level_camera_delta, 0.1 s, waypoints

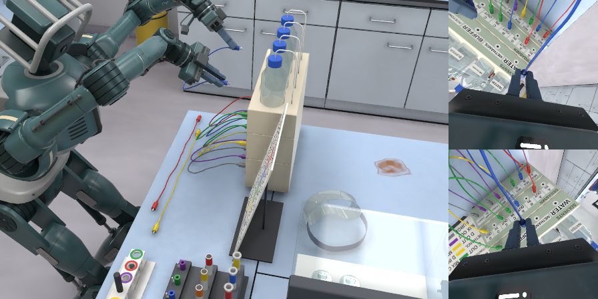R -13 785 1275, 76 65 9, 28 -45 84, 12. L 27 752 1431, 66 65 -38, 7 45 89, 12. Base. Camera 1048, 0 64 77, 100 0 0

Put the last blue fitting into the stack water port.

R531537518503494498488 L524514498499503499488 B500500500
